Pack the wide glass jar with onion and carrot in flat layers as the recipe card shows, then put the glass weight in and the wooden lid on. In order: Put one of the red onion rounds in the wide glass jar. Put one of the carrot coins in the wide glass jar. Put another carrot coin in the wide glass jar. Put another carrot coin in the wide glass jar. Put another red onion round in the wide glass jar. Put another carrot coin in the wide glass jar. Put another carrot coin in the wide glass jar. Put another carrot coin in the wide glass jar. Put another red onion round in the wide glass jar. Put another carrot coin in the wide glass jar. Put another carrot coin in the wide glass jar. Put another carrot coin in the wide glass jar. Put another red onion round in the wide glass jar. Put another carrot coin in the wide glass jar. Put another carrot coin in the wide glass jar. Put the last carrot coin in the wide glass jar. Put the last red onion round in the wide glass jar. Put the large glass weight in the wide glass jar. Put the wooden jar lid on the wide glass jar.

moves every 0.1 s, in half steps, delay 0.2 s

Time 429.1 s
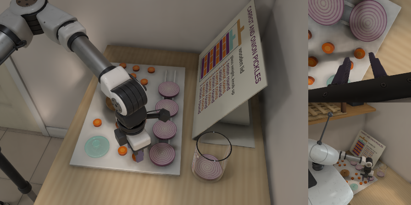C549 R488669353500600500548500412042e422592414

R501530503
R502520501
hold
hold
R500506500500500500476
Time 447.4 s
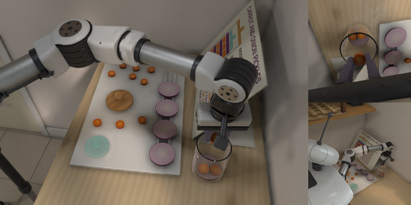C549 R539647349500599513400500502027e457593381

R499568508
R500566506504500499500
R500558506
R501546504
R501526504
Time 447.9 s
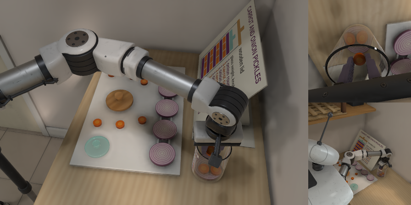C549 R539664350500599517400500502027e457601383

hold
hold
R500502500502502501510
R500502500502502501505
R500502500500500500500
hold
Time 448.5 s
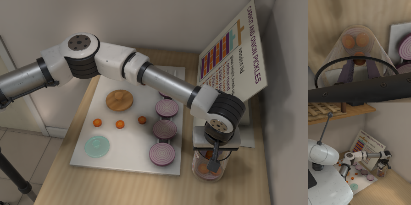C549 R539669351500598517400500503027e458603382

R501482498
R500446494
R500408489
R498386487
R490394503500494500500
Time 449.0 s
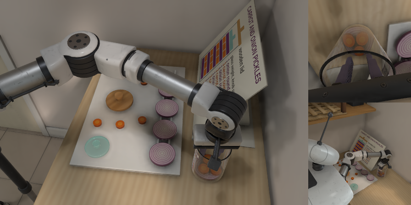C549 R539664350500599517400500502032e458601382

R474420537496484501500
R459456572492472499500
R449486594490464499500
R446506602490460499500
R446514604488460498500
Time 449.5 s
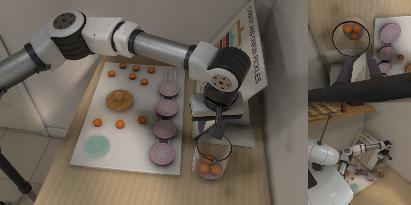C549 R534641356499599514400500492032e452590387

R446518604488460498500e429520572
R446520602488460498500e430526566
R451526595491466497500
R456538586494474498500
R466546566496482499500
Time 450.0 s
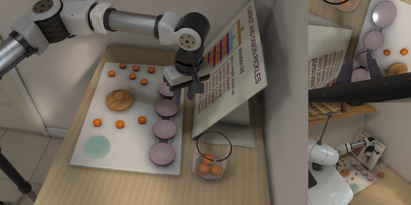C549 R520644383499600503410500457032e433593406

R477544545
R487532523
R497514509
hold
hold
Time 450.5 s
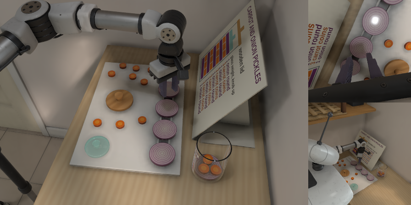C549 R512654398500600500417500445032e422599415

hold
R498510499500500500540
R498522499500500500540
R498528499500500500540
R499526497500500500540
R499524497500500500536
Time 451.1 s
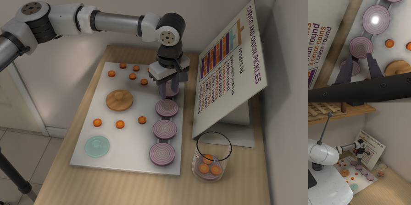C549 R512657399500600500417500445040e422600415

R500524500
R500526500
R498526499
R499526497
R499526497
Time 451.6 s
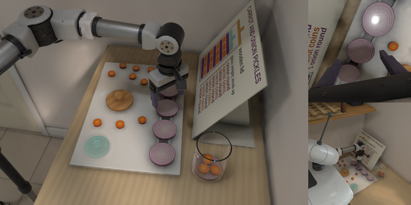C549 R512664398500600500417500445090e422604415

R499526497
R498526499
R500530500
R500530500
R500520500
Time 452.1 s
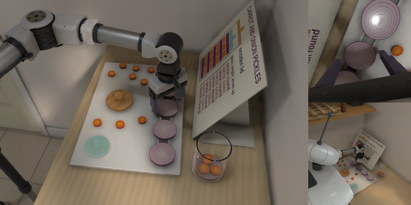C549 R511670398500600500417500445090e422607416

hold
hold
R500500500
R500500500500500500478
hold
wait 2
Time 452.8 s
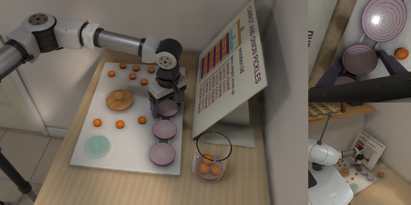C549 R511675398500600500417500445090e422609416

hold
hold
R500496500
R500470500
R501440498500496500500
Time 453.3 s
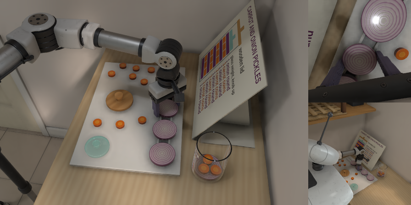C549 R511675398500600500417500445073e422609416

R503424491500480500500
R507426481500460500500
R511440474500446500500
R512458472498440499500
R513470471498438499500
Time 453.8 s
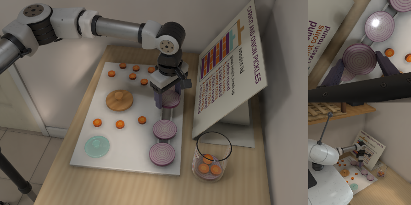C549 R512659395500600500429500430072e422602415

R512476472500438500500
R510480472500436500500
R510482472498436499500
R512482472498438499500
R512482472500438500500
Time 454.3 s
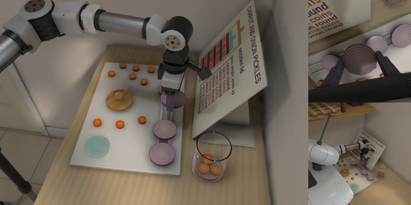C549 R515652388500600500478500402072e427596412

R511482470500438500500
R511482470500438500500e515490486
R513480471498436499500
R513482469498436499500
R515482465500438500500
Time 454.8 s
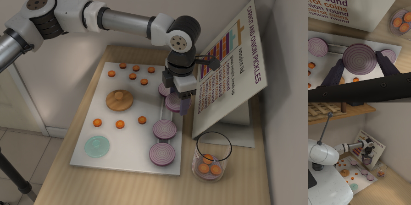C549 R518647380500600500534500406072e431592408

R517484457500438500500
R523484442500440500500
R529488430498448499500
R533496419500466500500
R535502415500484500500
